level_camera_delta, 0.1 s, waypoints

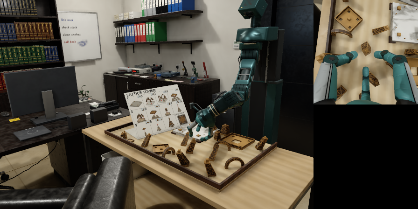R 180 457 1095, -28 85 44, 93 14 33, 48, tips 0 -32 152, 28 16 152, -28 16 152. Base. Camera 594, -1 26 96, 100 4 0

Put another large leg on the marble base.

R499504502t500500500i499500500m501499500 B500500501
